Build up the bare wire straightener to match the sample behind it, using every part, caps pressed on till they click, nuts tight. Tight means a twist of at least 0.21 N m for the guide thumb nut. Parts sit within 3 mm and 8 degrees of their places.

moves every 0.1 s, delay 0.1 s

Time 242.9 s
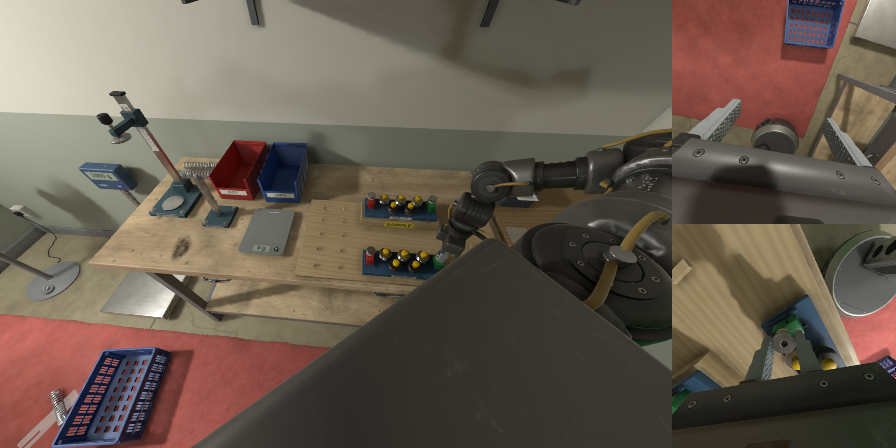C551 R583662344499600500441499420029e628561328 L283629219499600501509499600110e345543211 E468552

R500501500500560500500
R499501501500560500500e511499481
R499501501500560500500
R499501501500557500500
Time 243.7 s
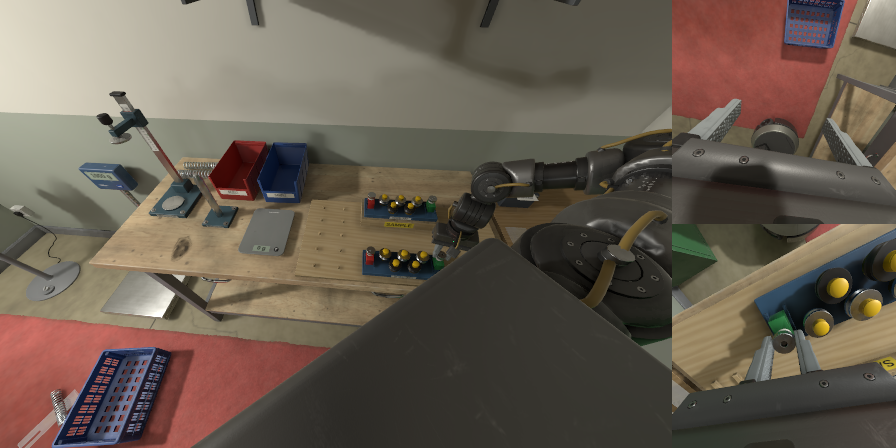C551 R583662344500600501405499530029e628561328 L283629219499600501509499600110e345543211 E468552

hold
R500501501500477500510
R500501501500454500508
R499501501500439500500e511500481
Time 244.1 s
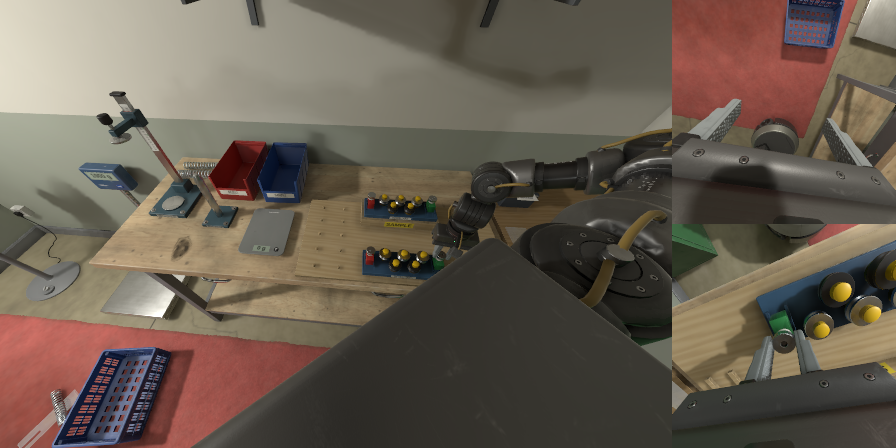C551 R583662344499600500400499503038e628561328 L283629219499600501509499600110e345543211 E468552

R499502500500437499500
R499502501500438499500
R500502501500438500500
R500502502500437500500
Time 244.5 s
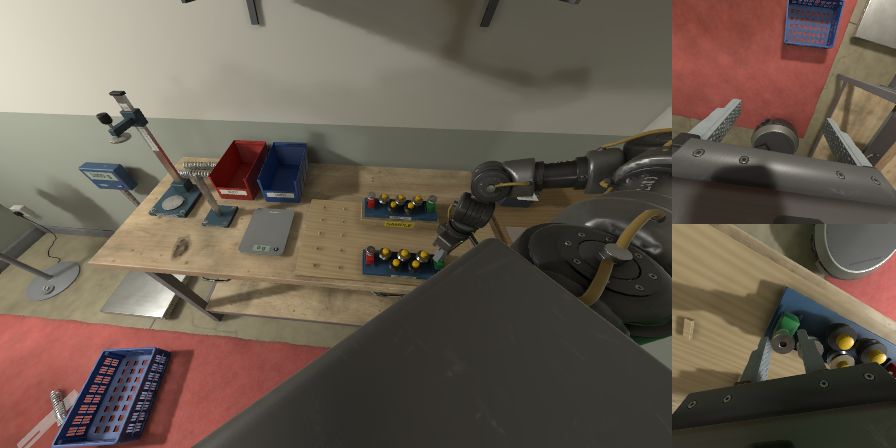C551 R583661344500600500423500436037e628561328 L283628219499600501509499600110e345543211 E468552

R500502501500438500500
R500501501500437499500
R500501501500438499500e510499482
R500501502500437500500
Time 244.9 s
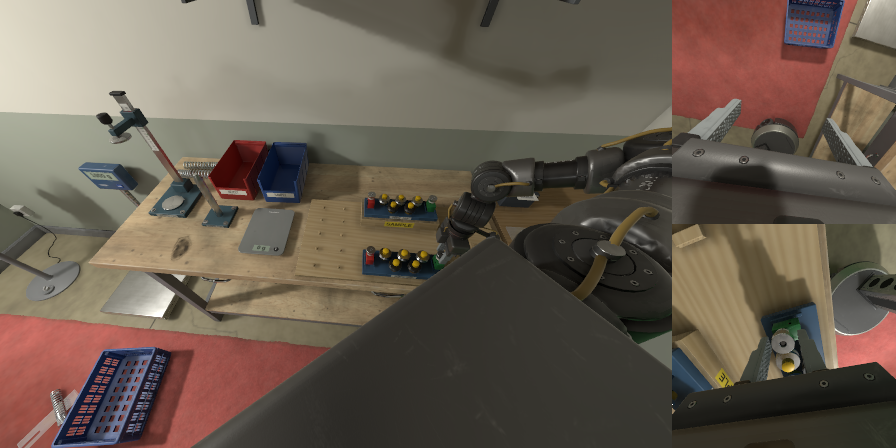C551 R583661344500600500506500400037e628560328 L283628219499600501509499600110e345543211 E468552

R499502502500437500500
R500502501500437500500
R500502501500437500500
R500501501500437500500
